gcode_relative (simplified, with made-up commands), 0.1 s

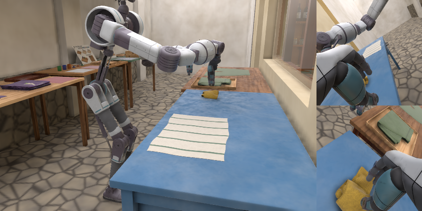R 694 107 922, 5 -26 -96, -12 96 -27, 45, tips 21 26 153, 30 91 155, 6 91 154. L 508 292 964, 7 -42 -91, -14 90 -42, 52, tips 21 -22 153, 30 -94 155, 6 -95 154. Base. Camera 801 -1694 1272, -26 93 -28, 97 26 -2

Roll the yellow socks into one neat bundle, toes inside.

T1 G91 G1 X1.4 Y-10.2 Z-2.0 A7.2 B1.1 C0.0 S44.5
T2 G91 G1 X0.0 Y0.0 Z0.0 A0.0 B0.0 C0.0 S52.4
